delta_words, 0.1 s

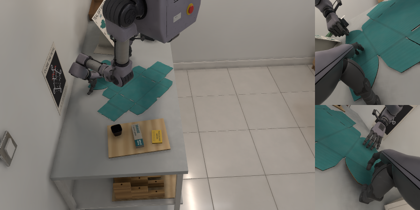R -233 1088 1462, -10 99 -10, -66 -15 -74, 24, tips 15 18 109, 23 71 109, 5 44 74, -11 40 66, -27 38 59. L -370 1115 1227, 0 100 2, -60 2 -80, 96, tips 15 38 106, 29 -132 105, 5 -131 106, -19 -133 102, -45 -124 83. Base. Camera 1110, -1 72 69, 100 2 0

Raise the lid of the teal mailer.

R left 7 up 11 near 12 tipnear 1 close 14t503513497i500500500m500500500r500500500l500500500 L right 1 down 9 near 3 tipnear 2 tipleft 1t498499501i500500500m500506507r500500500l500499499 B500500500
